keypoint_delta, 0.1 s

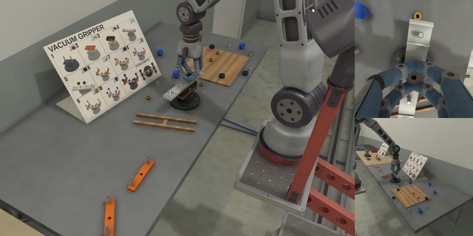R 47 641 1008, 0 100 0, 90 0 -44, 0, tips 19 -4 144, 18 4 145, -18 3 145, -18 -4 144. Base. Camera 750, 0 65 76, 100 0 0

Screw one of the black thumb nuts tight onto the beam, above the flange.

R499499501486500492514500509t499489502i500510502m500511502r500489502 B500500500
